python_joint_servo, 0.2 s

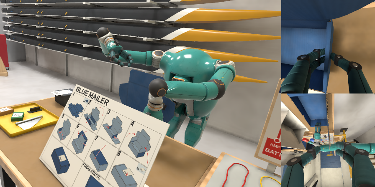R joints 87 71 -30 92 -54 78 50, 535 -138 321, 4 82 -57, -100 7 2, 40, tips 0 -29 145, 12 28 146, -12 28 147. L joints 99 34 -51 46 -98 99 118, 628 120 57, -17 -15 -97, 5 99 -16, 4, tips 0 12 144, 12 -9 146, -12 -9 146. Torso joints 400. Base. Camera 1250 510 465, -77 -57 -29, -62 78 10
right.servo_j([1.523, 1.238, -0.521, 1.598, -0.938, 1.354, 0.868])
right.gripper.move(0.040)
right.move_thumb(0.000, -0.029, 0.145)
right.move_index(0.012, 0.028, 0.146)
right.move_middle(-0.012, 0.028, 0.147)
left.servo_j([1.722, 0.585, -0.898, 0.810, -1.711, 1.732, 2.063])
left.gripper.move(0.004)
left.move_thumb(0.000, 0.012, 0.144)
left.move_index(0.012, -0.009, 0.146)
left.move_middle(-0.012, -0.009, 0.146)
torso.move(0.400)
base.move(0.000, 0.000, 0.000)

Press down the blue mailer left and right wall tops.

right.servo_j([1.494, 1.244, -0.516, 1.666, -0.961, 1.298, 0.875])
right.gripper.move(0.039)
right.move_middle(-0.012, 0.028, 0.146)
left.servo_j([1.722, 0.586, -0.898, 0.812, -1.710, 1.732, 2.063])
left.gripper.move(0.000)
left.move_thumb(0.000, -0.007, 0.135)
left.move_index(0.012, 0.005, 0.139)
left.move_middle(-0.012, 0.005, 0.139)
